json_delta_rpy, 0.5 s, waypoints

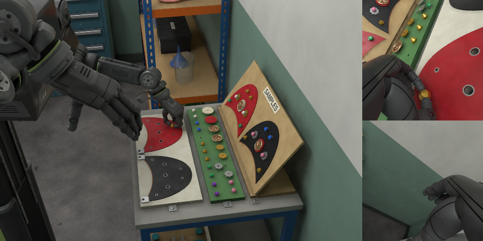R 365 -389 546, 0 0 -100, 100 0 0, 81, tips 13 -10 103, 18 89 104, 3 90 105, -11 90 102, -24 88 86. L 407 305 4, 0 0 -100, -87 49 0, 5, tips 14 -25 91, 15 -49 92, 5 -36 59, -8 -34 53, -18 -33 47. Base. Camera 517 -872 923, -5 80 -60, 100 5 -2

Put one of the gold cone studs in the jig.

{"right": {"position": {"x": -0.2, "y": 0.0, "z": 0.1}}, "left": {"position": {"x": -0.2, "y": 0.0, "z": 1.1}, "grip": 0.09, "thumb": {"thumb_x": -0.1, "thumb_y": 1.6, "thumb_z": 0.2}, "index": {"index_x": -0.1, "index_y": -1.7, "index_z": 0.3}, "middle": {"middle_x": -0.1, "middle_y": 0.0, "middle_z": 0.0}, "ring": {"ring_x": -0.1, "ring_y": -0.1, "ring_z": 0.4}, "little": {"little_x": 0.4, "little_y": 0.0, "little_z": 0.4}}, "base": {"forward": 0.0, "left": 0.1, "turn_left": 0.0}}
